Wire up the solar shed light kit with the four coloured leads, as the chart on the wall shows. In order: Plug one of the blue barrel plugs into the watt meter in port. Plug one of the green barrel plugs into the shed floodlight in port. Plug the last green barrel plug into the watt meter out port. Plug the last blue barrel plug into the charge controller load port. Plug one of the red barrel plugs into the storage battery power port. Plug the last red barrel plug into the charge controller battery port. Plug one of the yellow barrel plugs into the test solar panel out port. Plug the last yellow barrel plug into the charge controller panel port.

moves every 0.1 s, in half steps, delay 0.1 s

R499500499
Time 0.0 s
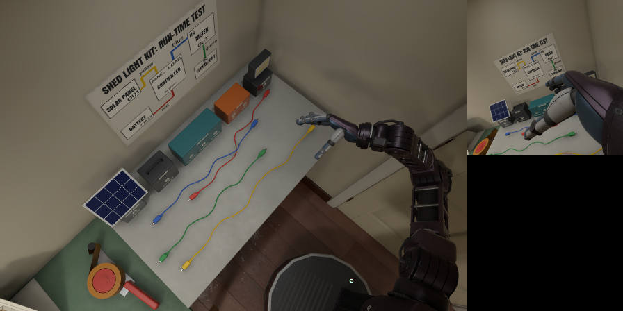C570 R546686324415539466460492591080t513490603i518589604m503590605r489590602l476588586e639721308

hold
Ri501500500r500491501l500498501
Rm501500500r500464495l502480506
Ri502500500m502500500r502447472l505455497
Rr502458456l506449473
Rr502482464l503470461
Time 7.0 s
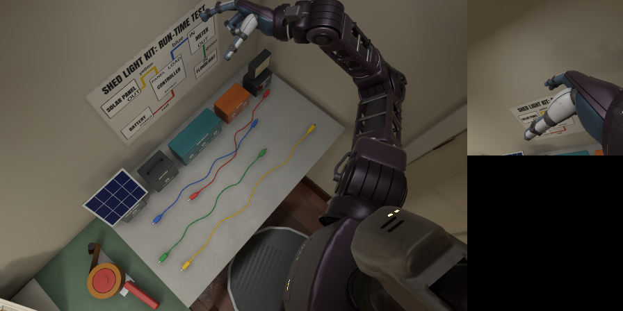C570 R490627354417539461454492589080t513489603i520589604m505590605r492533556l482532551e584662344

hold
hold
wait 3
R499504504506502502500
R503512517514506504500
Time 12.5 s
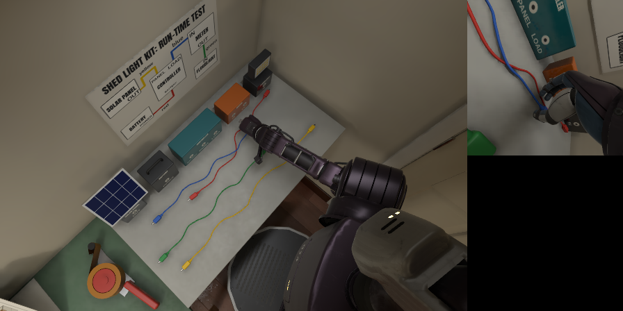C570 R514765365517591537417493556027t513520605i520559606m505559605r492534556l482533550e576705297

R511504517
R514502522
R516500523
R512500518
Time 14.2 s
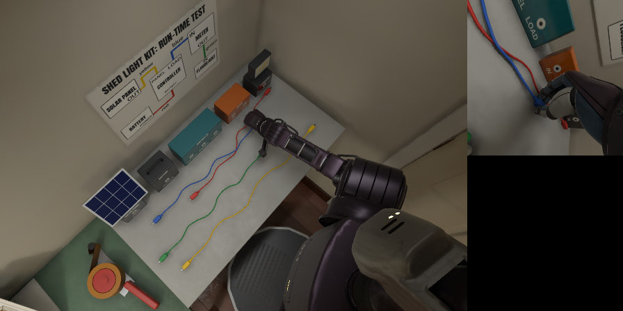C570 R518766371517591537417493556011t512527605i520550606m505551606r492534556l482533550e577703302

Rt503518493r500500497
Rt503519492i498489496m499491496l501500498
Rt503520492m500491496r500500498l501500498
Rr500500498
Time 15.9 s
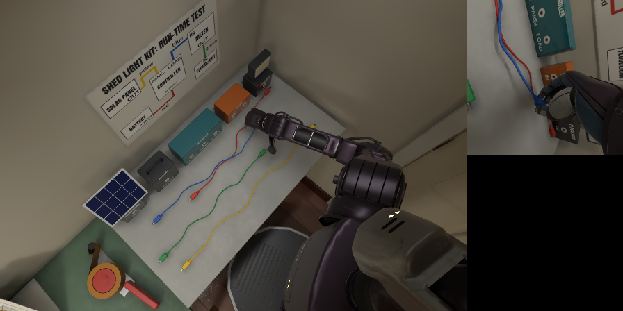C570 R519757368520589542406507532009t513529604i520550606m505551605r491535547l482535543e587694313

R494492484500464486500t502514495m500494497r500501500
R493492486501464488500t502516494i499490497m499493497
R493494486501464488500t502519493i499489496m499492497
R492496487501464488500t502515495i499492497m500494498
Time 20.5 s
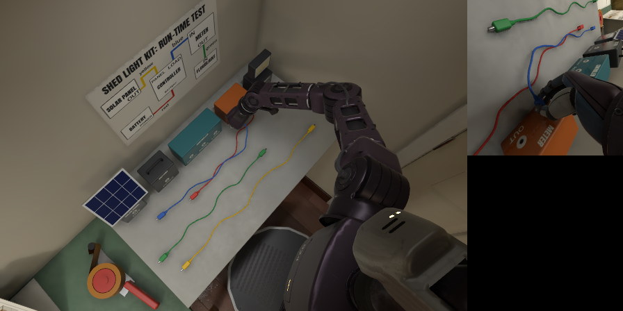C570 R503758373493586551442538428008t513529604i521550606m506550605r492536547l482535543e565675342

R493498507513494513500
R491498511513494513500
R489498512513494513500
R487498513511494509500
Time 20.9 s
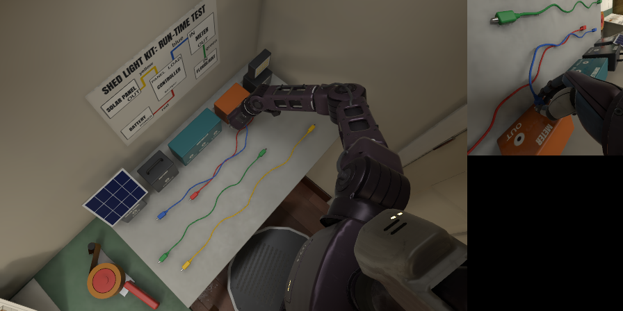C570 R502758373485581556442538428008t514529604i521550606m506550605r492536547l482535543e568675341

R487498513506498506500
R487496513
hold
hold
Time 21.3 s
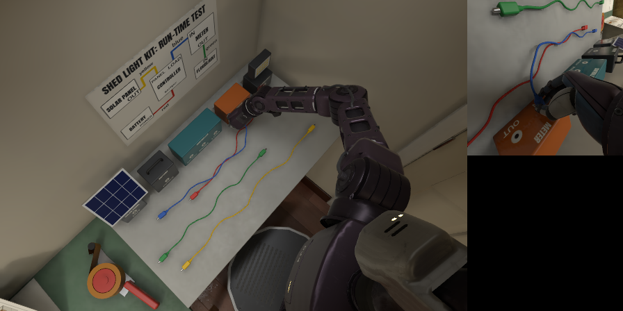C570 R501758374480579558442538428008t514530604i521551606m506551605r492536547l482535543e569676341

Ri496485494m499487494
hold
hold
hold
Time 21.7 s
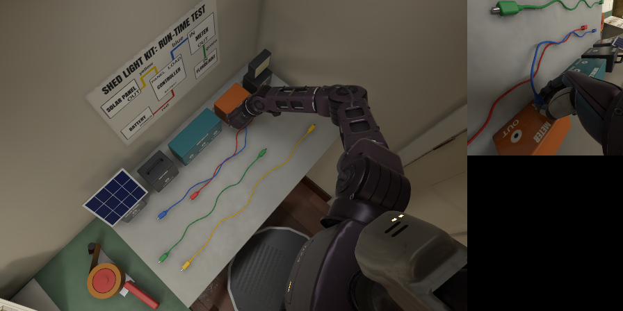C570 R501758374480579558442538428008t515530604i521551606m507551605r492536547l482535543e569676341

R489498509
R492498504
R497498498t498523490
R501500496
R502500494t498518493i498488496m498490495
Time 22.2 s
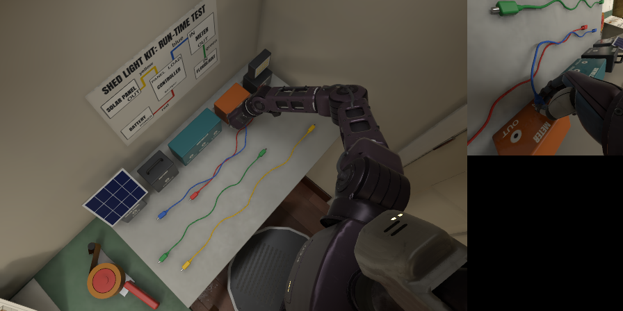C570 R501758374480578559441538429008t515530604i520551606m507551605r492536547l482535543e569675341

R501498496t500506498i499496499m499497499
Rt501499500i500501500m501501500
Rt501498500i500504500m501503500
Rt501496500i500505500m501505500
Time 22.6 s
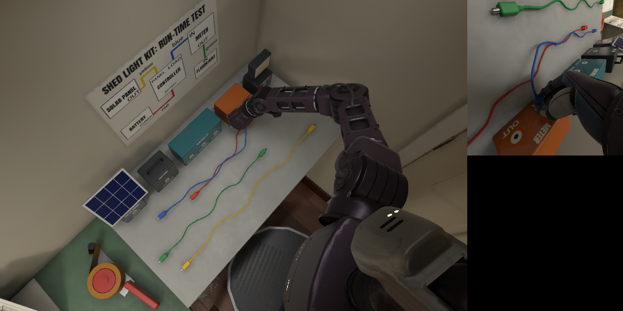C570 R501758374480578559441538429011t514528604i520551606m506551606r492536547l482535543e570675341

Rt499494500i500506500m499506500r500498502l500498502
Ri500503499m499503500r500499502l500499502
Rt498498500m499501500r500498505l501498505
Rr500500504l501499503
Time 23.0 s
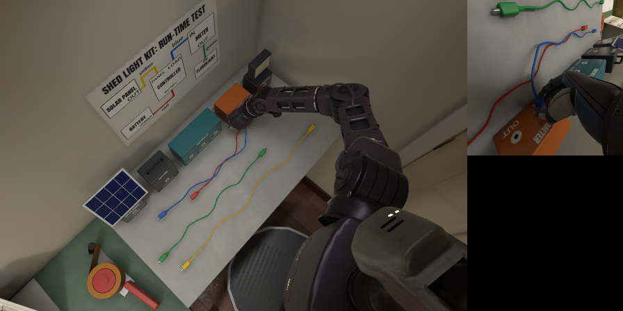C570 R502758374479578559441538429022t514522604i520557606m506557605r492535549l481534544e570675341

Rt499500500r500500503
Rr500500502l500500501
Rl500500501
Rr500500502l500500501
Rl500500501
R502492494502502501500l500500501
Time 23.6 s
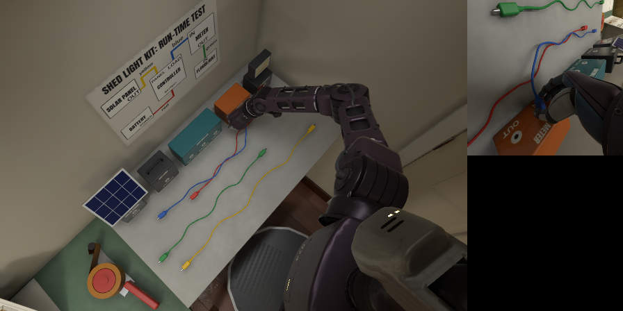C570 R502758374480578559441538429022t513522604i520557605m506557605r492534554l482533548e570675341

R506476487502506504500r500499501l500500501
R512466479503512507500l500500501
R514466471501522510500
R513472466498528513500t500498500i500502500m499502500
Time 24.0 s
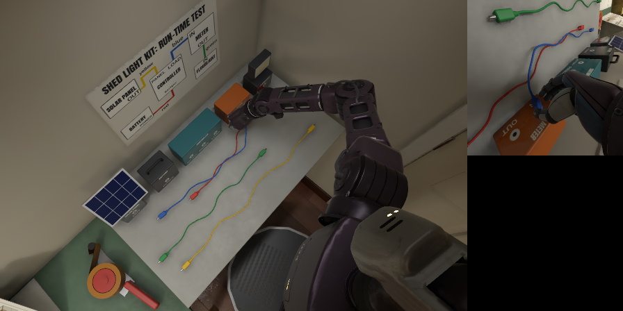C570 R503754372480577561437538432022t513522604i520557605m506557605r492534555l482533549e574672342

R512480467499534516500
R509486472499536516500
R509492475499538516500
R510494478500538514500
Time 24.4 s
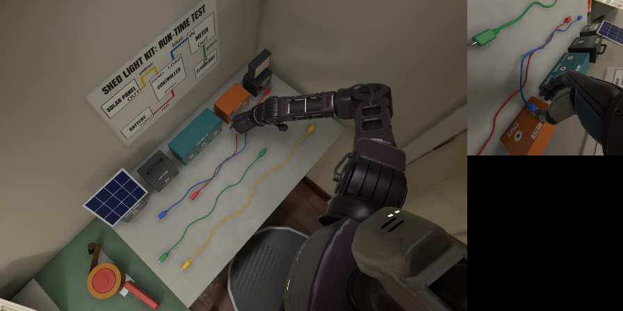C570 R505750366486576564421530447026t513520604i520559605m505559605r492533556l482533550e583673338

R512496479500540514500
R512496479500540514500
R511498476500538514500
R511498473500538514500
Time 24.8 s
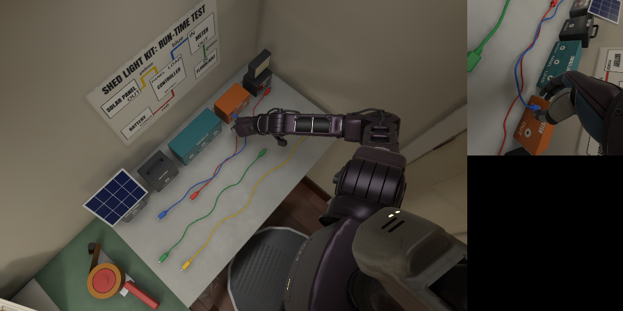C570 R508749362496576565407521470026t513520604i520559605m505559605r492533556l482533550e589684325

R512500472498538513500
R513500473498538513500
R514502471499538512500
R514504471499538512500
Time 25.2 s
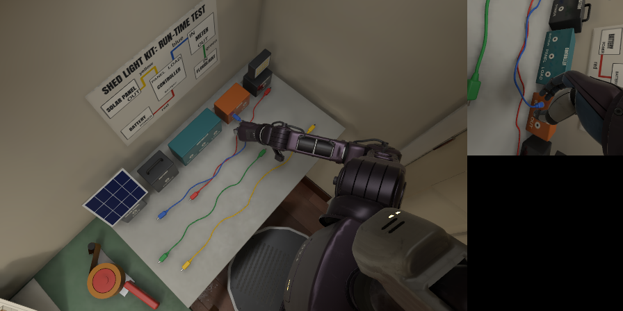C570 R511749357505577564401511495026t513520604i520559605m505559605r492533556l482533550e591695308

R513504470498538513500
R513504470498538513500
R514506468498538511500e478524418
R514506468498538511500e483514436
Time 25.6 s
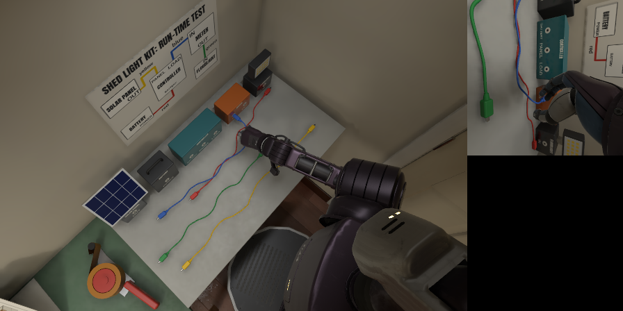C570 R515749352515579560402502521026t513520604i520559605m505559605r492533556l482533550e588702289

R515506469497538512500e490508450
R515506469497538512500e491504456
R515506469498536511500e488504456
R513506473499532509500e491502463
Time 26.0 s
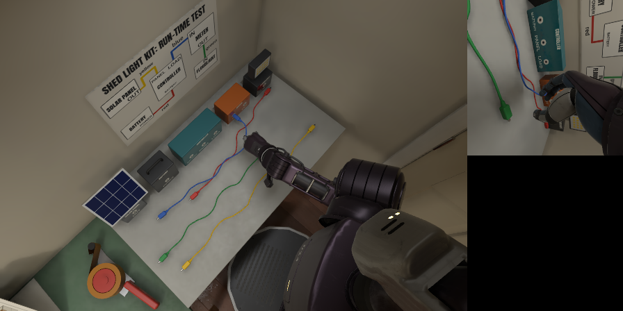C570 R518751345523582553411495546026t513520604i520559605m505559605r492533556l482533550e585704278

R511506476499528509500e493502474
R508504481500522507500e498500484
R504502486499516504500e498500492
R504502491498510503500e499500494
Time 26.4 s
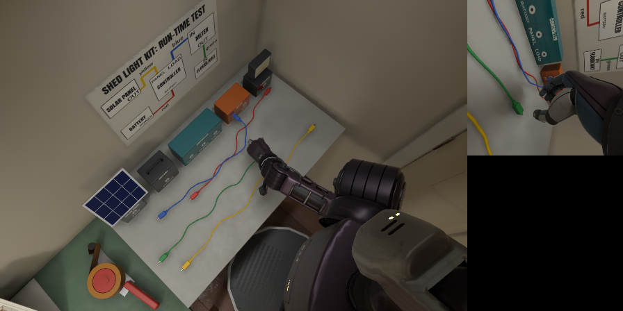C570 R521752341528584547423490563026t513520604i520559605m505559605r492533556l482533550e584705272

R502502494499506502500e499500497
hold
hold
hold
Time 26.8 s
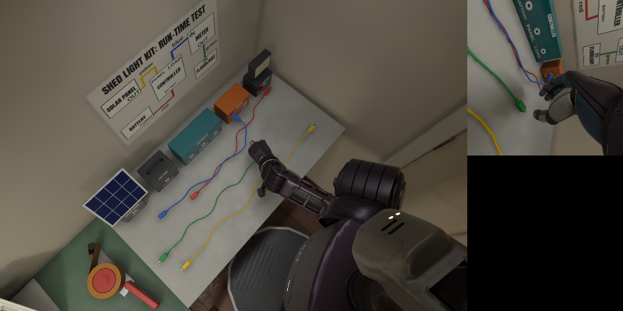C570 R522752339529584545426489567026t513520604i520559605m505559605r492533556l482533550e584705271

hold
hold
R496500499
hold
R496500499
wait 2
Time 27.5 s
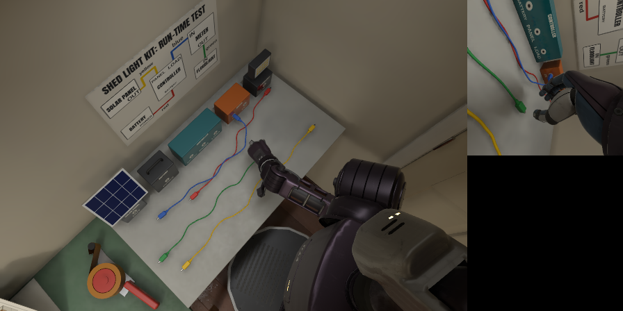C570 R522752340529584545426489567026t513520604i520559605m505559605r492533556l482533550e584705271

hold
R501506503496498502500
R501516506492498504500e514496529
R503530509487498506500e521494548
R504538512484498509500e523490559
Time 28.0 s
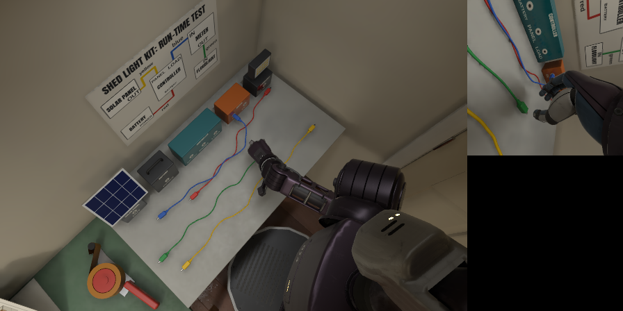C570 R522754340527586543426490566026t513520604i520559605m505559605r492533556l482533550e585705273

R504542512486498507500e518490555
R504540508489498505500e509494537
R502534504493500503500e499500519
R501526503
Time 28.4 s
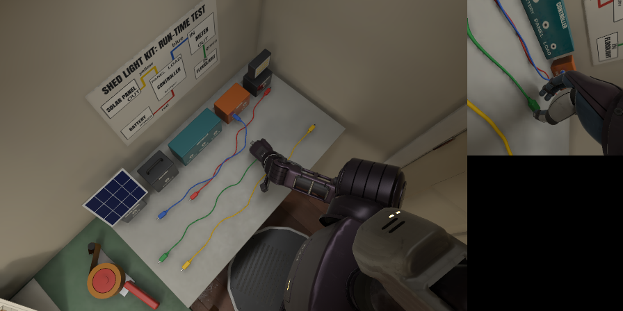C570 R523763342523591535425493566026t513520604i520559605m505559605r492533556l482533550e588703283

R499516502
R499508502
R498504499
hold
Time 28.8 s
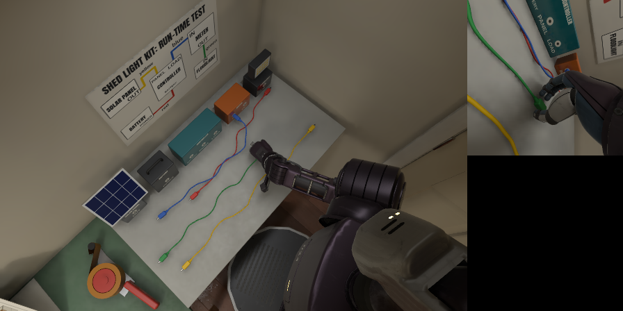C570 R523766343522591534426493566026t513520604i520559605m505559605r492533556l482533550e587703284

hold
Rt500505500i500496500m500495500
hold
Rt500505500i499495500m500494500
Rt500504500i499495500m500494500
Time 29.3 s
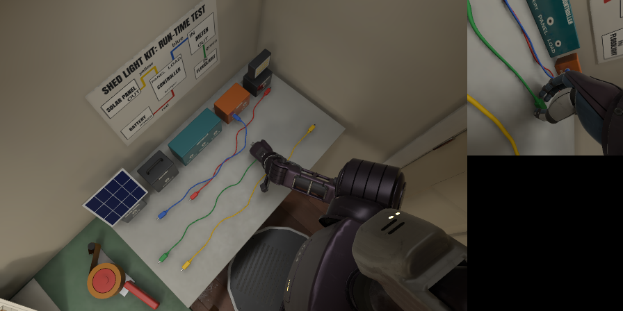C570 R523766343522591534426493566020t513523604i520556605m505555606r492533556l482533550e587704284

Rt500504500i500495500m500494500
Rt500504500i500495500m500494500
Rt500499500i500495500m500499499
Rt500501500i500498500m500498499
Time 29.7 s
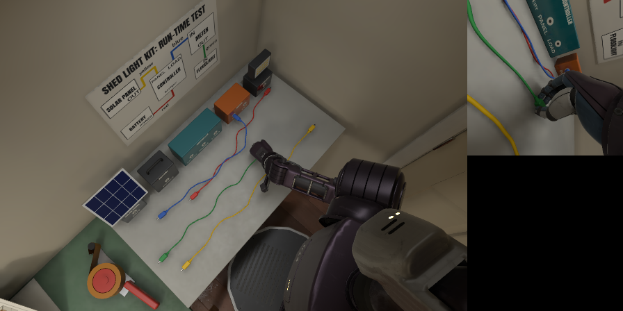C570 R523766343522591534426493566011t513526605i520551606m505550606r492533556l482533550e587704284

Rt501510497i499497498m500495497r500500499
Rt502519494i499494497m500491496r500500498l501500498
Rt502523491i498491496m499489495r500500497
Rm499489495
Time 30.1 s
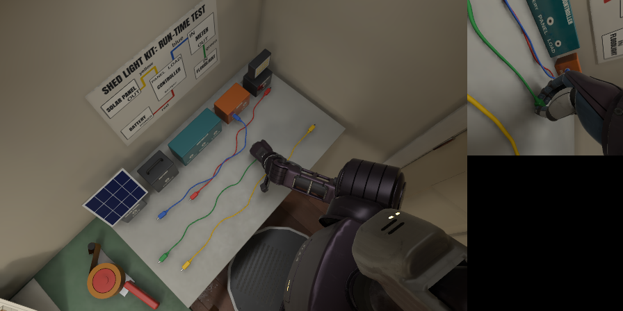C570 R523766343522591534426493566009t513527605i520550605m505549605r492533555l482533549e587704284

Rr500500498l500500498
Ri499490497r500500498
Rr500500498l500500498
hold
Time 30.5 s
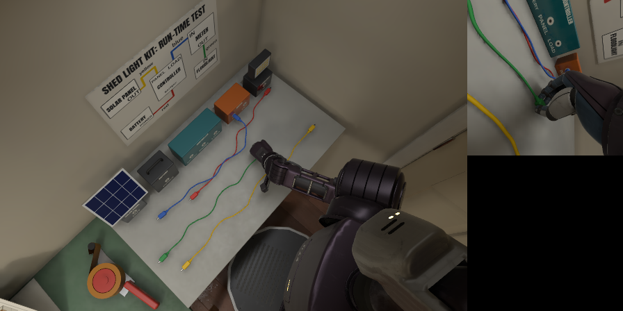C570 R523766343522591534426493566008t513528604i519550605m505549605r492533552l482533547e587704284

R498496499501498498500r500500498l501501498
R498490499499496497500
R497476501497492493500
R497460501493488488500t501520492r499501498l500500499
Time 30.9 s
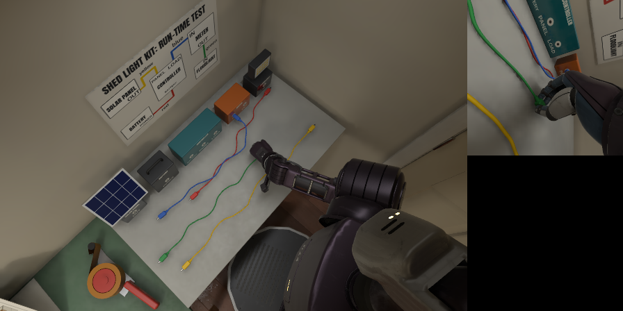C570 R523765343523591535425494566008t513528604i520550605m505549605r492533550l483534545e588703285

R499450504492482483500
R501448510491476477500
R502456518493472474500r500501499l500501499
R504466527493470474500
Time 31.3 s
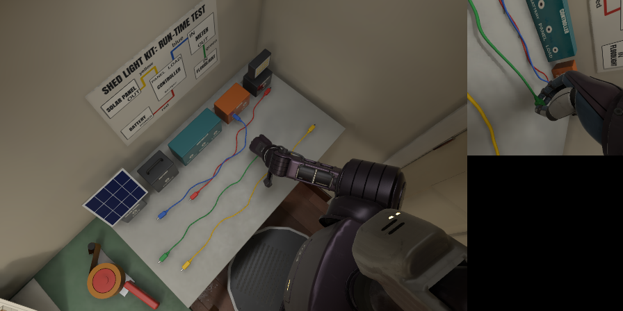C570 R523756344528590533418505556008t513528604i520550605m505549605r492534548l482534544e592700294

R505478532495470475500
R506486538495470475500
R507492540497470476500
R507494543497470476500
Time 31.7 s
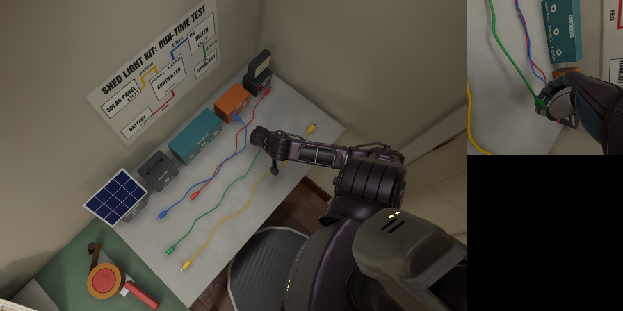C570 R525751350537585537410522538008t513528604i520550605m505549605r492535547l482535543e593693310

R508498542497468476500
R508498542498468474500
R508498542498468474500
R508496542498468477500
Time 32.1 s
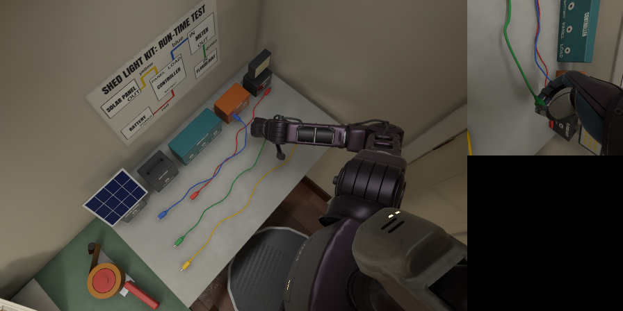C570 R527751359542579544409538517008t513528604i520550605m505549605r492535547l482535543e591685322

R510496543498468477500
R511498541498468477500
R511498541500468478500
R510500543500468478500
